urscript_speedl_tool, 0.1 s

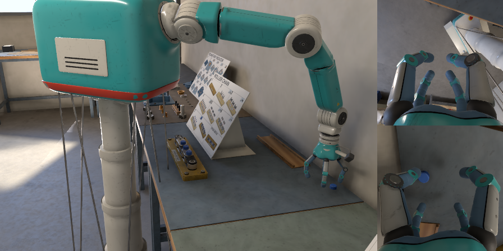R 446 555 1028, 0 100 -2, -93 1 36, 84, tips 0 -49 123, 49 0 123, 0 49 123, -49 0 123. L -320 459 1528, 0 100 -1, 96 0 -29, 34, tips 0 23 123, 23 0 123, 0 -24 123, -24 0 123. Base. Camera 597, 0 34 94, 100 1 0

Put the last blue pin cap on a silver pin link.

speedl(in_tool([-0.038, -0.039, 0.033, 0.00, 0.00, 0.00]), a=5) # right
rq_move(84) # right
set_thumb([0.000, 0.000, 0.000]) # right
set_index([0.000, 0.000, 0.000]) # right
set_middle([0.000, 0.000, 0.000]) # right
set_ring([0.000, 0.000, 0.000]) # right
speedl(in_tool([0.000, 0.000, 0.000, 0.00, 0.00, 0.00]), a=5) # left
rq_move(186) # left
set_thumb([0.000, 0.000, 0.000]) # left
set_index([0.000, 0.000, 0.000]) # left
set_middle([0.000, 0.000, 0.000]) # left
set_ring([0.000, 0.000, 0.000]) # left
set_base([0.000, 0.000, 0.00])
